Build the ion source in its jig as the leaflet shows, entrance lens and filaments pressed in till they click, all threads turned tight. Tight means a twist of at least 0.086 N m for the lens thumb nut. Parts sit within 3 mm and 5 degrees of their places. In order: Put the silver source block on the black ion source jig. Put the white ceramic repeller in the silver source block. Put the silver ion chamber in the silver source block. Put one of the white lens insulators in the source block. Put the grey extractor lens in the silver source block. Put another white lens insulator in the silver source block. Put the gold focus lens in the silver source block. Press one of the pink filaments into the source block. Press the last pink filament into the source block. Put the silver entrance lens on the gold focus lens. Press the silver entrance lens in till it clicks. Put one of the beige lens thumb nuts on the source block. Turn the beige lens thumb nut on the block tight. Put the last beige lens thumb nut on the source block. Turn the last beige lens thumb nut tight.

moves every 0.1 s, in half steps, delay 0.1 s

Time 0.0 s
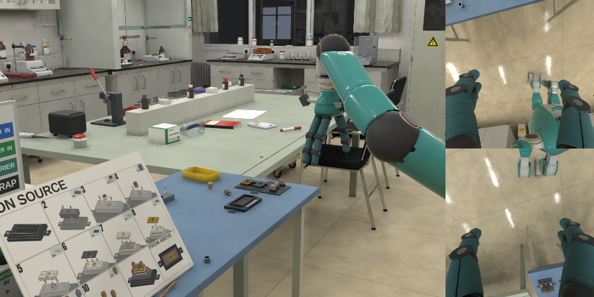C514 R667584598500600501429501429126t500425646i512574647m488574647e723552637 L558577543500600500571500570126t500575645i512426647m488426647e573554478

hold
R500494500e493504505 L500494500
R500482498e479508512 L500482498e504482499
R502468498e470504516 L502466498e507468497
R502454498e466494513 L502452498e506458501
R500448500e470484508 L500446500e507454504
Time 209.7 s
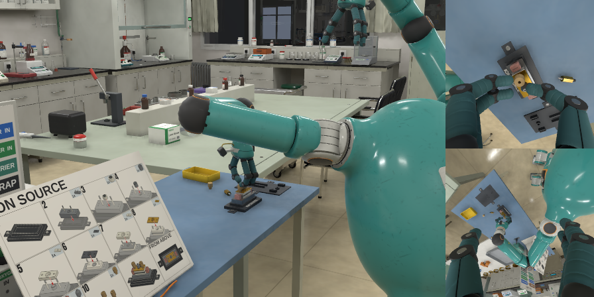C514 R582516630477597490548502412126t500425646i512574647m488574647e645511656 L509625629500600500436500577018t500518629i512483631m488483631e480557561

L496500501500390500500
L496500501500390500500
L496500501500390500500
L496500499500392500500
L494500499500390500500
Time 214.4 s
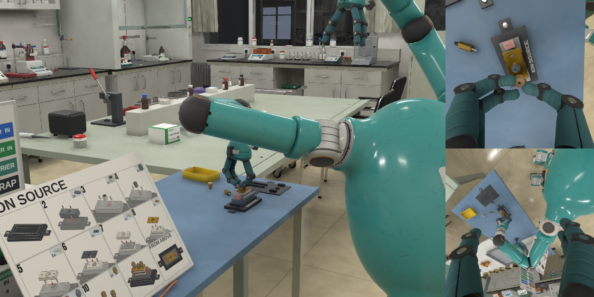C514 R582516630477597490548502412126t500425646i512574647m488574647e645511656 L507625627500600500546500411006t500513630i512486631m488493629e480557558

L499500504500610500500t500496498m500501500
L499500504500596500500
L500502502500558500500
hold
hold
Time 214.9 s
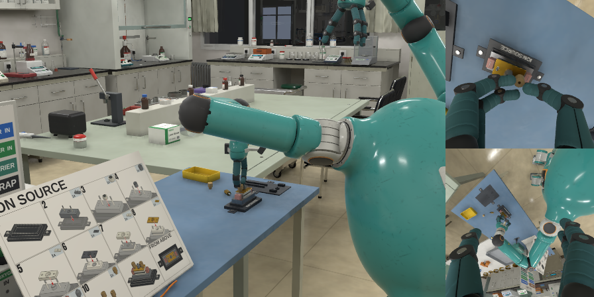C514 R582516630477597490548502412126t500425646i512574647m488574647e645511656 L507625628500600500482500402006t500513630i512486632m488493629e480556559

Lt500497498i500506497
L500500500t500499499i500503499
L500496500t500501500i500499500
L501496496500468500500t500502500i500498500m500498500
L502498492500424500500t500503500i500496500m500496500
L504500493500398500500t500508500i500492500m500489501
L503500495500394500500t500506500i500494499m500489501
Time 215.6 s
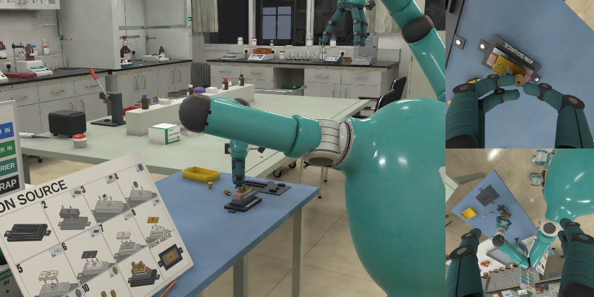C514 R582516630477597490548502412126t500425646i512574647m488574647e645511656 L507625627500600500518500402011t500515630i512484632m488491629e480556558

L505500497500392500500i500497499m500491501
L504500499500392500500i500500499m500495501
L506500501500392500500
L506500501500390500500
L506500501500390500500
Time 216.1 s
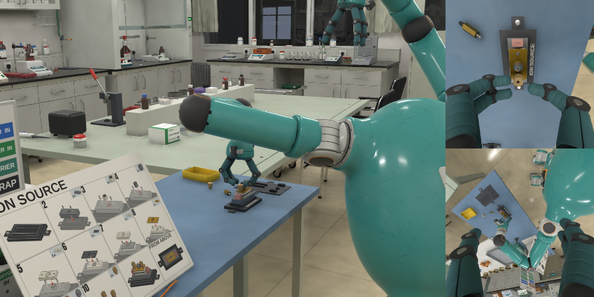C514 R582516630477597490548502412126t500425646i512574647m488574647e645511656 L509625627500600500592500462023t500521630i512480631m488481630e480556558

L504500501500392500500
L503500503500392500500
L503500505500392500500
L501502504500422500500
L502506502500466500500
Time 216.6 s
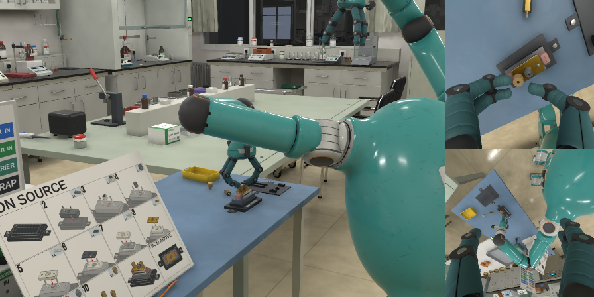C514 R582516630477597490548502412126t500425646i512574647m488574647e645511656 L510625627500600500583500555023t500521630i512480631m488481630e480557559

L502508500500492500500
L500506498
L500504500
hold
L500500500
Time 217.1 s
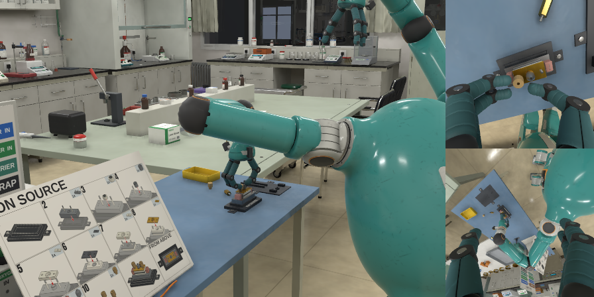C514 R582516630477597490548502412126t500425646i512574647m488574647e645511656 L510626628500600500579500561023t500521630i512480631m488481630e480558560

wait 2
Lt500497500i500502500m500501500
Lt500494500i500505500m500505500
Li500505500
Lt500496500i500505500m500505500
Lt500497500i500505500m500505500
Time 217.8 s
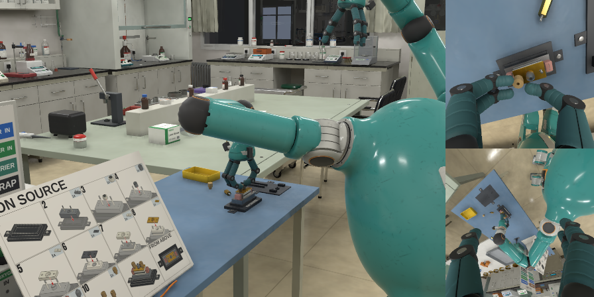C514 R582516630477597490548502412126t500425646i512574647m488574647e645511656 L510626627500600500579500561014t500515630i512484631m488485630e480558560

Li500500499m500505500
Lt500497499i500499499m500505500
Lt500497500m500505500
Lt500496500m500505500
Lm500505500
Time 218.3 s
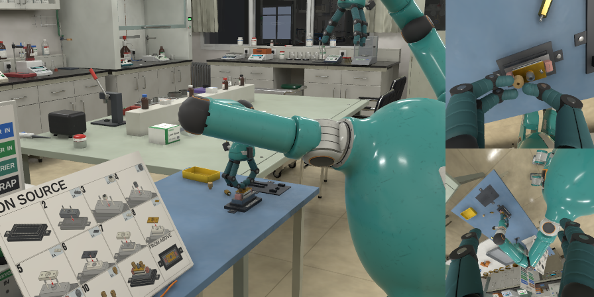C514 R582516630477597490548502412126t500425646i512574647m488574647e645511656 L510626627500600500579500561007t500512630i512483631m488492631e480558560

Lt500498498i500503499m500502499
Lt500493494i500508496m500505496
Lt500488490i500513493m500508493
Lt500487490m500509494
Lt500486490i500515493m500507496
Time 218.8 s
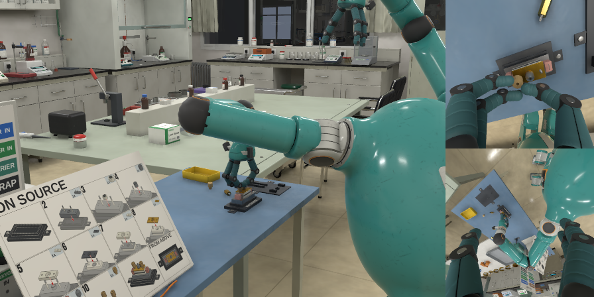C514 R582516630477597490548502412126t500425646i512574647m488574647e645511656 L510626628500600500579500561002t500510629i512484630m488500626e480558560

Lm500505498
Lt500486490
Lt500485490i500516493
L498500500500512500500m500505498
L497502497500526500500
L497502497500534500500t500485489i500517492
L497502497500536500500
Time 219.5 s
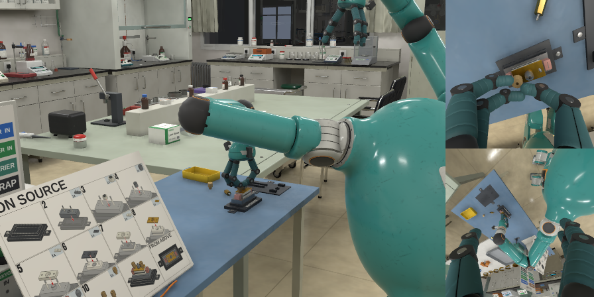C514 R582516630477597490548502412126t500425646i512574647m488574647e645511656 L510626627500600500586500551000t500510630i512483631m488502627e480557559

L497502497500538500500
L497502497500538500500
L496502499500538500500
L496502499498538500500
L496502499498536500500
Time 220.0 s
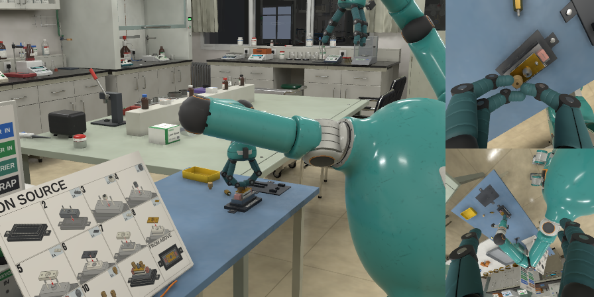C514 R582516630477597490548502412126t500425646i512574647m488574647e645511656 L509626627500600500598500520000t500510630i512483631m488502627e480557559

L496502499500538498500
L496502499500538498500
L496502499500538500500
L496502499500538500500
L496502499500536500500i500518490m500505496
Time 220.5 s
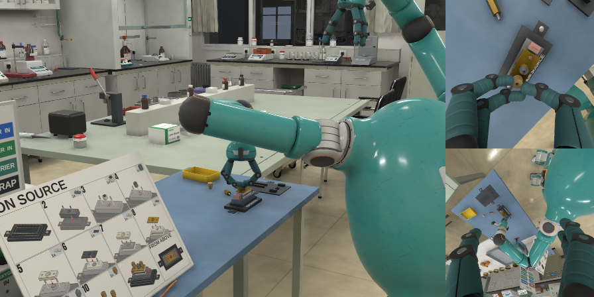C514 R582516630477597490548502412126t500425646i512574647m488574647e645511656 L509626627500600500599500486000t500510630i512483631m488502627e480557558

L496502499500536500500
L496502499500538500500
L496502499500538500500
L496502501500538500500
L496502501500530500500
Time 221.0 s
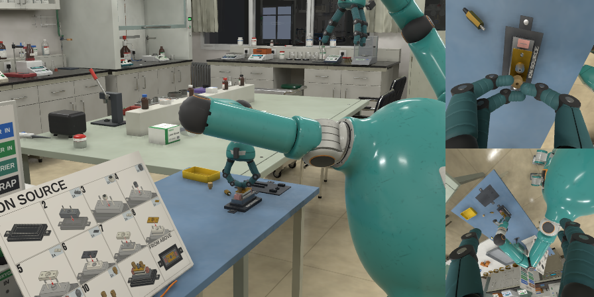C514 R582516630477597490548502412126t500425646i512574647m488574647e645511656 L509626626500600500589500454000t500510630i512483631m488502627e480557558

L498502502500520500500
L498502502500514500500
L498502502500514500500
L498502502500512500500
L498502502500512500500
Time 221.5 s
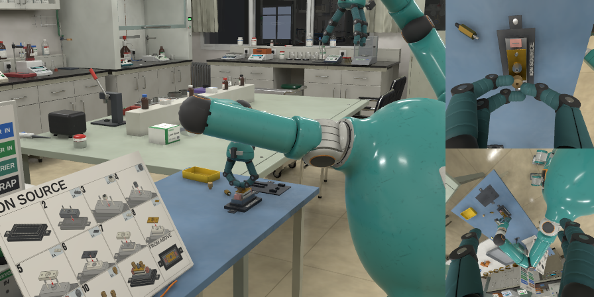C514 R582516630477597490548502412126t500425646i512574647m488574647e645511656 L508626626500600500579500439000t500510630i512483631m488502627e480557558

L498502502500514500500
L498502502500514500500
L498502502500512500500
L498502502500512500500
L498502502500512500500
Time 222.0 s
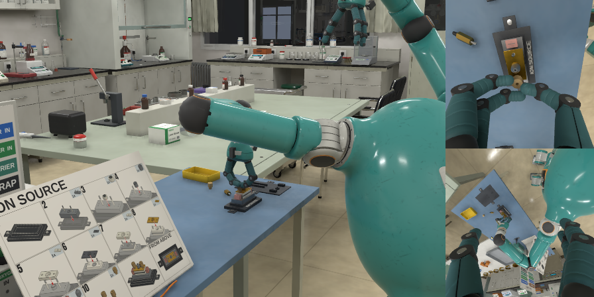C514 R582516630477597490548502412126t500425646i512574647m488574647e645511656 L508626626500600500572500431000t500510630i512483631m488502627e480557558

L498502502500512500500
L498502502500510500500
hold
hold
Lt500490494i500512494m500503498
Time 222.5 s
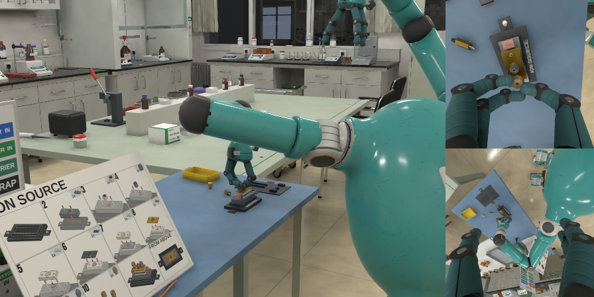C514 R582516630477597490548502412126t500425646i512574647m488574647e645511656 L508626626500600500566500425000t500510630i512483631m488502627e480557558

Lt500498499i500503499m500501500
Lt500501500i500499500m500499500
Lt500503500i500497500m500497500
Lt500504500i500496500m500496500
Lt500506500i500494500m500492501
Lt500511501i500493500m500484503
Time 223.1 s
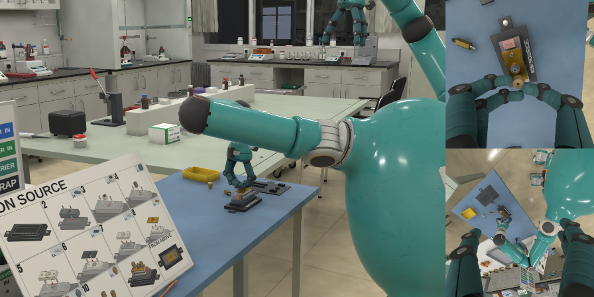C514 R582516630477597490548502412126t500425646i512574647m488574647e645511656 L508626627500600500566500425008t500514630i512480631m488498627e480557558

Lt500507500i500497499m500484503
Li500501499m500487502
Li500504499m500493501
hold
hold
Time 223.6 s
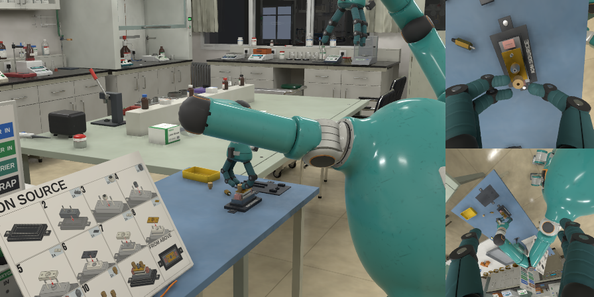C514 R582516630477597490548502412126t500425646i512574647m488574647e645511656 L508626627500600500566500425024t500521630i512479631m488482630e480557558

hold
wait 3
L500494500500498500500
L500482500500496500500
L500472500500488500500
L499472504500470500500
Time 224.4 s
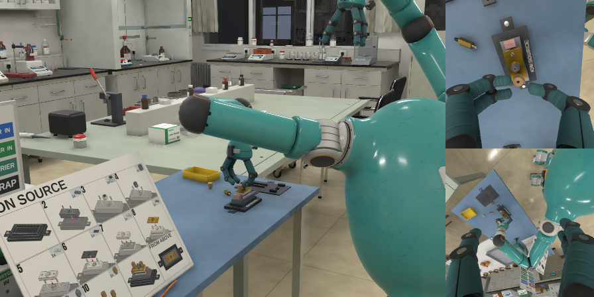C514 R582516630477597490548502412126t500425646i512574647m488574647e645511656 L508623627500600500569500428023t500521630i512480630m488481630e480556558

L496480507500454500500
L493490515500442500500
L487494522500438500500
L486498526500436500500
L486500526500436500500
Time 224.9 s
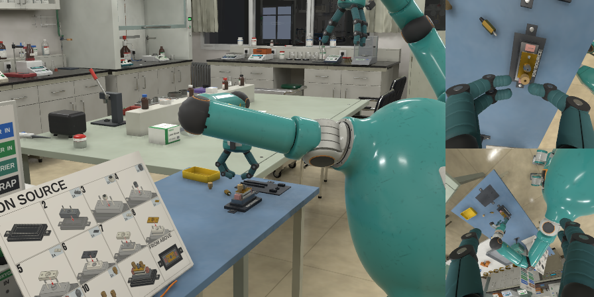C514 R582516630477597490548502412126t500425646i512574647m488574647e645511656 L505620631500600500596500472023t500521630i512480630m488481630e479558561

L486502526500436500500e496510520
L486500526502436500500e498508520
L488502526502436500500e498508520
L487502524500436500500e498508520
L486502526500436500500
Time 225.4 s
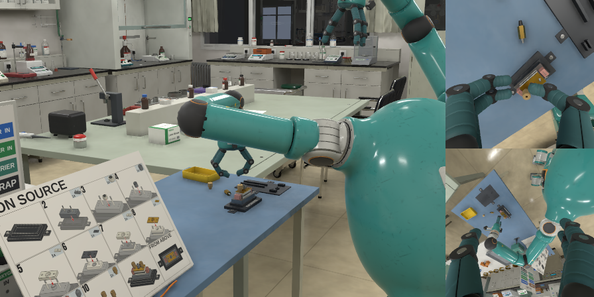C514 R582516630477597490548502412126t500425646i512574647m488574647e645511656 L502620638501600500595499530023t500521630i512480630m488481630e479561566

L486502526500438502500
L486504526500436502500
L487504524500436500500
L487504524500436500500
L486502526500436500500
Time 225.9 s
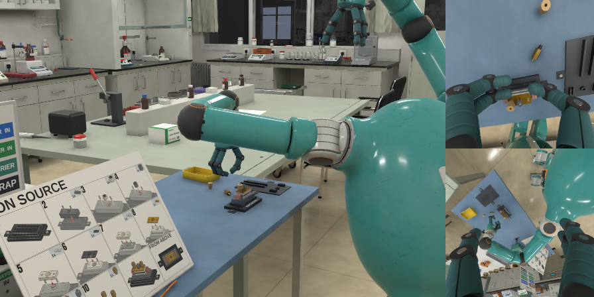C514 R582516630477597490548502412126t500425646i512574647m488574647e645511656 L498621644500600500562500578023t500521630i512480630m488481630e478565572

L488502526500436500500
L489502522500444502500
L493502513500468502500
L497500503502490500500
hold
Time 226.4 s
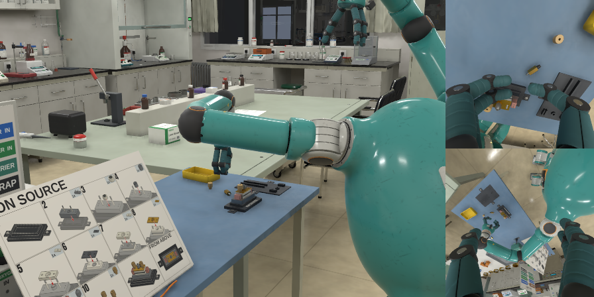C514 R582516630477597490548502412126t500425646i512574647m488574647e645511656 L496621649500600500528500596023t500521630i512480630m488481630e478567576

hold
L496502509500474500500
L489502520500448500500
L486504526500436500500
L486504526500436500500e501504523
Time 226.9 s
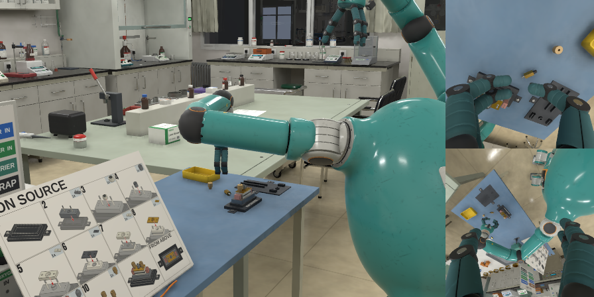C514 R582516630477597490548502412126t500425646i512574647m488574647e645511656 L494622652500600500498500600023t500521630i512480630m488481630e478568579

L486504526500436500500e503502525
L486500526500436500500
L486502526500436500500
L486502526500436502500
L487504524500438502500
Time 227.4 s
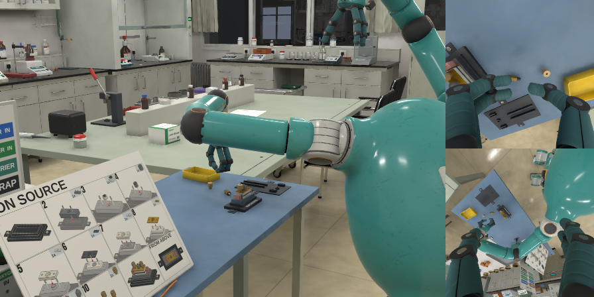C514 R582516630477597490548502412126t500425646i512574647m488574647e645511656 L490622659500600500443500582023t500521630i512480630m488481630e479570585

L487504524500436500500
L486504526500436500500
L486504526500436500500
L489506524502436502500
L489506524502436502500
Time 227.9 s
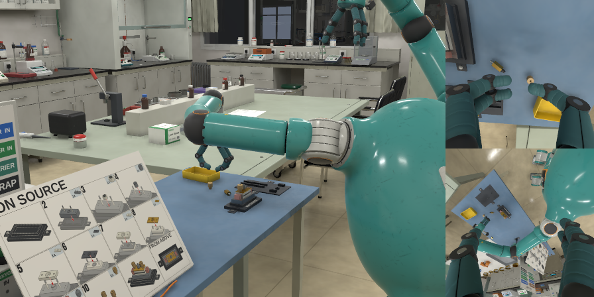C514 R582516630477597490548502412126t500425646i512574647m488574647e645511656 L487623666500600500406500535023t500521630i512480630m488481630e481572591

L487508524500438500500
L487508524500438500500
L489512520500444500500
L493512515500452500500e504500509
L494516509500468500500
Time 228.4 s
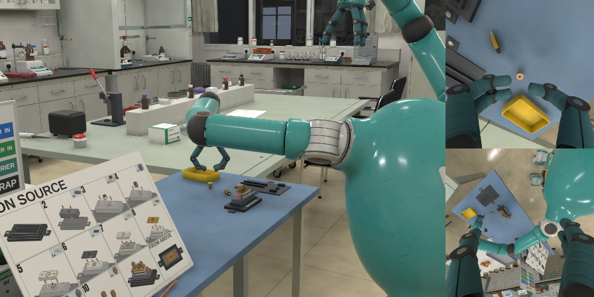C514 R582516630477597490548502412126t500425646i512574647m488574647e645511656 L484626671500600500401500483023t500521630i512480630m488481630e482574597

L497516503502482502500
L500512502
L498506500500498500500
hold
hold
